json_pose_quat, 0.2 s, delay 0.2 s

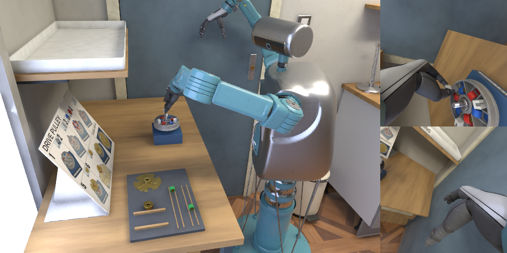R 417 -366 383, 0 0 -100, 100 0 0, 96, tips 15 -12 123, 21 106 124, 4 106 125. L 559 13 128, 37 16 -91, -39 92 1, 2, tips 15 -36 124, 16 -60 125, 7 -45 63. Base. Camera 215 1153 694, 17 -86 -48, -98 -21 2
{"right": {"position": [0.417, -0.366, 0.383], "rotation": [0.000, -0.707, -0.707, 0.000], "gripper": 0.096, "thumb": [0.015, -0.012, 0.123], "index": [0.021, 0.106, 0.124], "middle": [0.004, 0.106, 0.125]}, "left": {"position": [0.559, 0.013, 0.128], "rotation": [0.203, -0.193, 0.959, 0.044], "gripper": 0.002, "thumb": [0.015, -0.036, 0.124], "index": [0.016, -0.060, 0.125], "middle": [0.007, -0.045, 0.063]}, "base": [0.000, 0.000, 0.000]}

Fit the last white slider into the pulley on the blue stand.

{"right": {"position": [0.418, -0.366, 0.383]}, "left": {"position": [0.558, 0.014, 0.127], "rotation": [0.202, -0.196, 0.959, 0.038], "gripper": 0.000, "thumb": [0.016, -0.040, 0.123], "index": [0.016, -0.056, 0.124], "middle": [0.007, -0.044, 0.065]}}
